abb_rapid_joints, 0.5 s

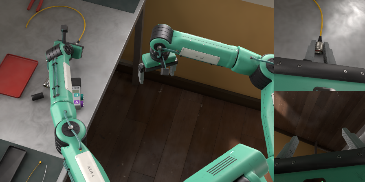R joints 103 19 -88 78 -79 99 -120, 650 -53 123, 0 0 -100, 0 100 0, 110. L joints 88 12 -95 21 125 -40 138, 976 177 19, 66 -45 -60, -58 -81 -3, 19. Torso joints 477. Camera -179 367 1345, 53 -22 -82, -33 -94 4
T_ROB_R: MoveAbsJ [103.0,18.9,-87.9,77.9,-79.4,98.6,-119.9], vmax, fine, tool0;
T_ROB_R: g_MoveTo 110.0;
T_ROB_L: MoveAbsJ [88.1,11.6,-95.2,21.2,125.3,-40.0,137.5], vmax, fine, tool0;
T_ROB_L: g_MoveTo 19.4;
Set_torso [477.4];

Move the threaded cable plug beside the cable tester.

T_ROB_R: MoveAbsJ [103.1,18.9,-87.8,78.0,-79.3,98.7,-119.8], vmax, fine, tool0;
T_ROB_L: MoveAbsJ [92.0,17.2,-97.8,31.7,124.2,-40.1,142.7], vmax, fine, tool0;
T_ROB_L: g_MoveTo 0.0;
Set_torso [476.2];
